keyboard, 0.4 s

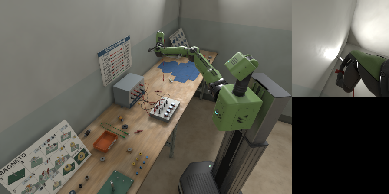R 112 568 1639, 12 23 97, 5 -97 22, 1, tips 18 34 106, 19 55 108, 6 45 62, -11 43 55. Base. Camera 1059, -1 61 79, 100 1 0

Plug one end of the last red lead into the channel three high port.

> r39 x1
